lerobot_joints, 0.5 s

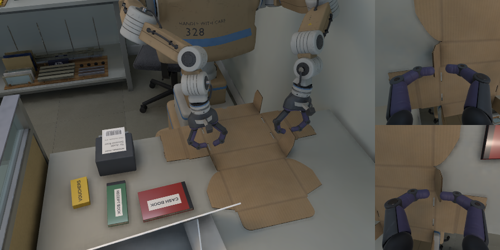R joints 109 6 -120 63 -57 21 -116, 546 -126 69, 18 15 -97, 0 -99 -15, 19, tips 0 -23 130, 0 12 125. L joints 108 11 -117 65 -60 19 -121, 546 152 68, 17 -15 -97, 0 -99 15, 20, tips 0 23 130, 0 -13 125. Torso joints 381. Base. Camera 1243 -342 832, -72 15 -67, 22 97 -2
{"right_j1.pos": 109.0, "right_j2.pos": 6.3, "right_j3.pos": -120.1, "right_j4.pos": 63.3, "right_j5.pos": -57.2, "right_j6.pos": 21.3, "right_j7.pos": -116.3, "right_grip.pos": 15, "right_thumb_x.pos": 0.0, "right_thumb_y.pos": -23.2, "right_thumb_z.pos": 129.8, "right_index_x.pos": 0.0, "right_index_y.pos": 12.1, "right_index_z.pos": 124.9, "left_j1.pos": 108.0, "left_j2.pos": 10.8, "left_j3.pos": -117.2, "left_j4.pos": 64.6, "left_j5.pos": -59.8, "left_j6.pos": 19.4, "left_j7.pos": -120.6, "left_grip.pos": 16, "left_thumb_x.pos": 0.0, "left_thumb_y.pos": 23.3, "left_thumb_z.pos": 130.3, "left_index_x.pos": 0.0, "left_index_y.pos": -12.9, "left_index_z.pos": 124.8, "t1.pos": 380.6, "forward.pos": 0.0, "left.pos": 0.0, "turn_left.pos": 0.0}

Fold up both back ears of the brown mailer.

{"right_j1.pos": 109.2, "right_j2.pos": 6.5, "right_j3.pos": -119.8, "right_j4.pos": 63.6, "right_j5.pos": -57.3, "right_j6.pos": 21.4, "right_j7.pos": -116.1, "right_grip.pos": 23, "right_thumb_x.pos": 0.0, "right_thumb_y.pos": -25.1, "right_thumb_z.pos": 129.8, "right_index_x.pos": 0.0, "right_index_y.pos": 21.7, "right_index_z.pos": 131.5, "left_j1.pos": 108.2, "left_j2.pos": 10.8, "left_j3.pos": -117.0, "left_j4.pos": 64.7, "left_j5.pos": -59.9, "left_j6.pos": 19.6, "left_j7.pos": -120.4, "left_grip.pos": 23, "left_thumb_x.pos": 0.0, "left_thumb_y.pos": 25.3, "left_thumb_z.pos": 130.3, "left_index_x.pos": 0.0, "left_index_y.pos": -21.5, "left_index_z.pos": 131.8, "t1.pos": 380.3, "forward.pos": 0.0, "left.pos": 0.1, "turn_left.pos": 0.0}
